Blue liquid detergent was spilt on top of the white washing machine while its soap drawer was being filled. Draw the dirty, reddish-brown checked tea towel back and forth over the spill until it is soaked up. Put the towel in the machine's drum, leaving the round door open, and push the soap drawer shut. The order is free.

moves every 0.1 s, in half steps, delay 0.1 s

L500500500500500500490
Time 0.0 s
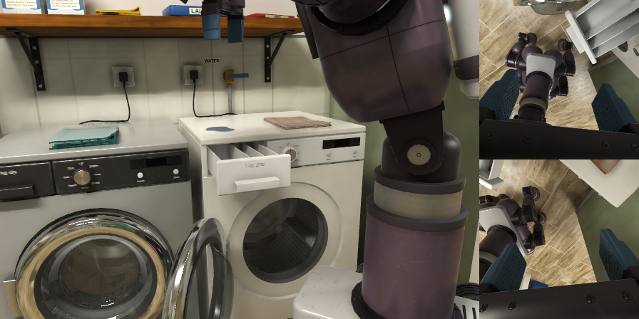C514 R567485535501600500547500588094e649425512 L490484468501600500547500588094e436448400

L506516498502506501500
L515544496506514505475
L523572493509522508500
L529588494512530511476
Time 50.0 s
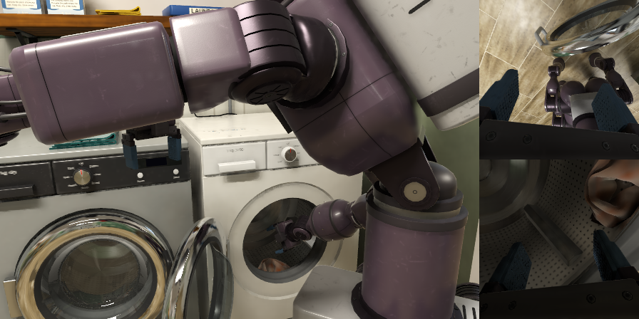C514 R527659562446558561536581454080e603584482 L449549443500600499574500567094e412510366

R511460395488472495500
R511460395486470489500
R510454399485468486500
R508448406485470484500
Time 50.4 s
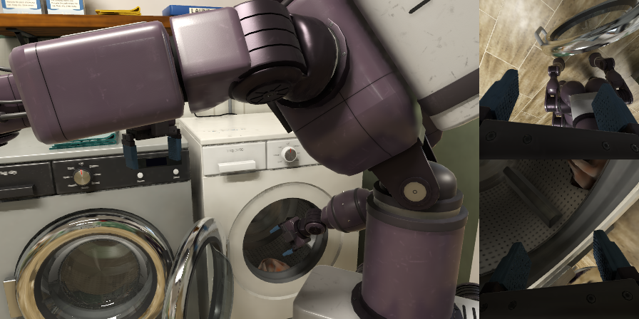C514 R529649539440567543551574455080e623572487 L450549443500600499574500567094e412510366

R505442417484470480500
R502434429485472477500e542436594
R500430437487472477500
R500430442487472477500
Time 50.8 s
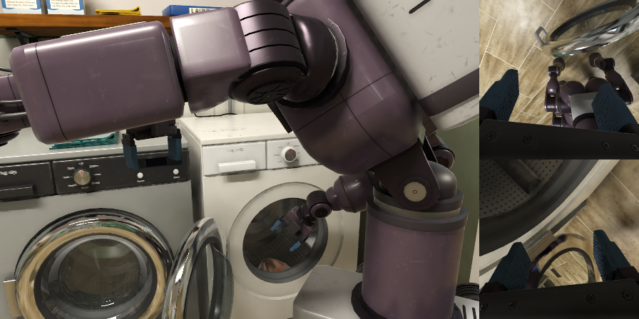C514 R530638525444578526567562459080e631562498 L450550443500600499574500567094e412510366

R494432445485470477500
R489436447486470479500
R486442444487468483500e472464589
R485450442486466487500
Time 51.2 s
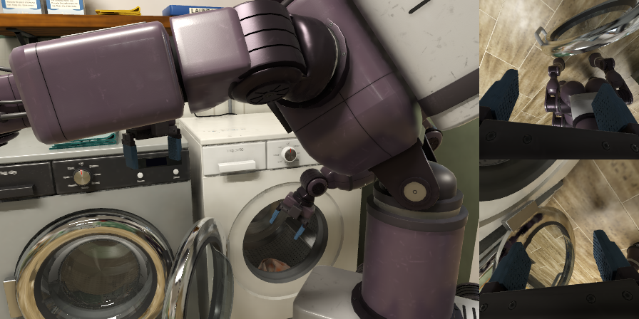C514 R529623513453588506583546470080e632552517 L450549443500600499574500567094e412510366

R487460448486470494500
R488472460488476495500
R493484475493484498500
R495494489
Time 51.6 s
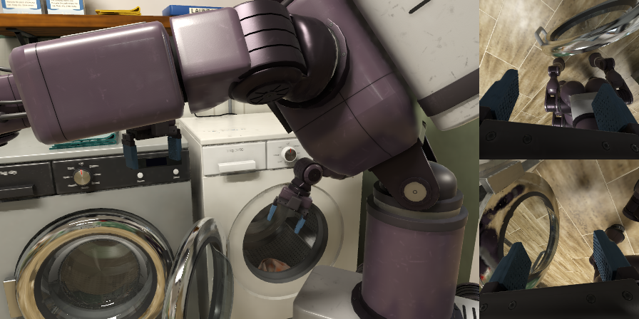C514 R527615502458590489590540484080e625547531 L449549443500600499574500567094e412510366

hold
hold
hold
hold
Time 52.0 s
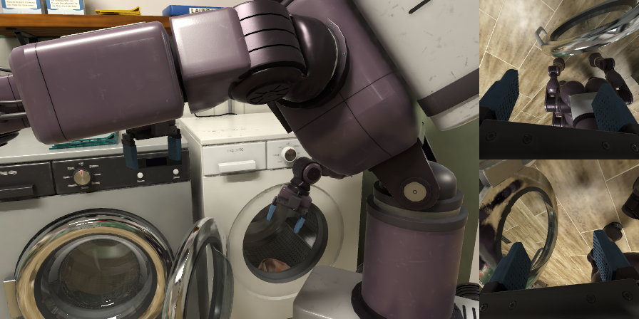C514 R526615501458590488590540484080e625547531 L450549443500600499574500567094e412510366

hold
hold
hold
hold
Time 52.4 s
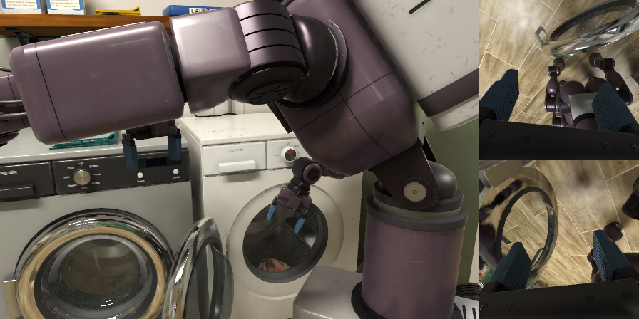C514 R526615501458590488590540484080e625547531 L450549443500600499574500567094e412510366

hold
hold
hold
hold
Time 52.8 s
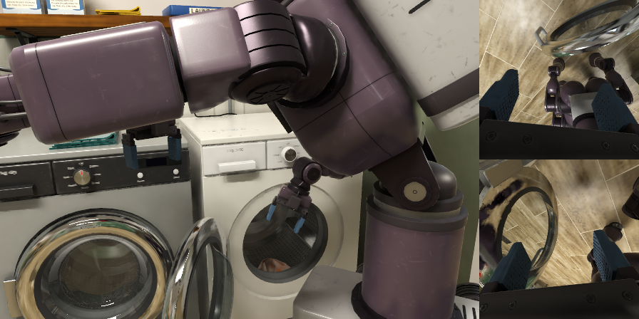C514 R526615501458590488590540484080e625547531 L450549443500600499574500567094e412510366

hold
hold
hold
hold
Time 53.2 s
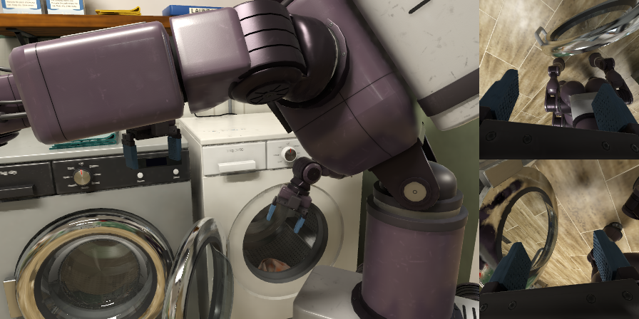C514 R526615501458590488590540484080e625547531 L450549443500600499574500567094e412510366

done
